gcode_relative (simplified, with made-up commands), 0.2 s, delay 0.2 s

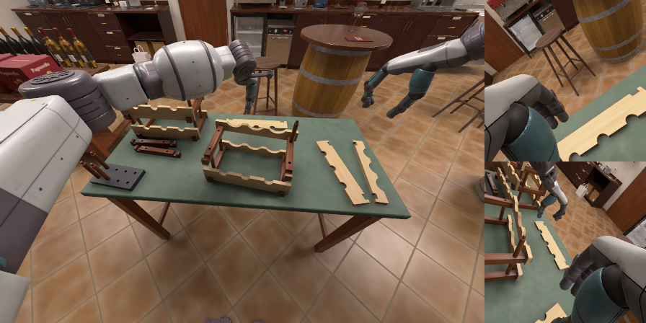R 667 -356 335, 0 0 -100, 77 64 0, 46, tips 22 25 154, 30 91 155, 6 92 155. L 906 30 179, 1 -1 -100, -100 6 -1, 72, tips 22 -12 153, 30 -104 155, 6 -104 155. Base. Head 5 50. Camera 211 6 592, 64 5 -77, 8 -100 0

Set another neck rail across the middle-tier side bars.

T2 G91 G1 X24.2 Y-3.6 Z-39.3 A0.5 B-0.2 C1.2 S89.3
T2 M100 (index) 0.1 -1.2 0.0
